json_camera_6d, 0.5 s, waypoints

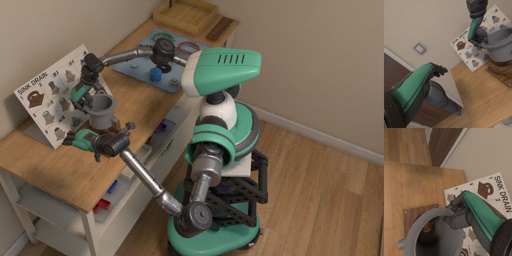R -434 -76 1451, 14 61 78, -92 38 -13, 0, tips 15 39 124, 21 52 125, 4 52 124, -12 47 122, -28 50 109. L -374 72 1221, -38 50 78, 77 64 -3, 96, tips 15 12 123, 21 -106 124, 4 -106 125, -13 -107 122, -28 -104 102. Base. Camera 1235, 10 -69 -72
{"right": {"position": [-0.434, -0.076, 1.451], "rotation": [0.377, 0.698, -0.609, -0.916, 0.380, -0.131], "gripper": 0.000, "thumb": [0.015, 0.039, 0.124], "index": [0.021, 0.052, 0.125], "middle": [0.004, 0.052, 0.124], "ring": [-0.012, 0.047, 0.122], "little": [-0.028, 0.050, 0.109]}, "left": {"position": [-0.374, 0.072, 1.221], "rotation": [0.512, -0.589, 0.625, 0.769, 0.638, -0.029], "gripper": 0.096, "thumb": [0.015, 0.012, 0.123], "index": [0.021, -0.106, 0.124], "middle": [0.004, -0.106, 0.125], "ring": [-0.013, -0.107, 0.122], "little": [-0.028, -0.104, 0.102]}, "base": [0.000, 0.000, 0.000]}

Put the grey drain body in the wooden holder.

{"right": {"position": [-0.436, -0.065, 1.459], "rotation": [0.385, 0.696, -0.606, -0.912, 0.386, -0.135], "gripper": 0.000, "thumb": [0.018, 0.069, 0.109], "index": [0.019, 0.031, 0.115], "middle": [0.004, 0.045, 0.120], "ring": [-0.012, 0.048, 0.122], "little": [-0.028, 0.049, 0.109]}, "left": {"position": [-0.373, 0.071, 1.221], "rotation": [0.512, -0.589, 0.625, 0.769, 0.639, -0.029], "gripper": 0.096, "thumb": [0.015, 0.012, 0.123], "index": [0.021, -0.106, 0.124], "middle": [0.004, -0.106, 0.125], "ring": [-0.013, -0.107, 0.122], "little": [-0.028, -0.104, 0.102]}, "base": [0.000, 0.000, 0.000]}
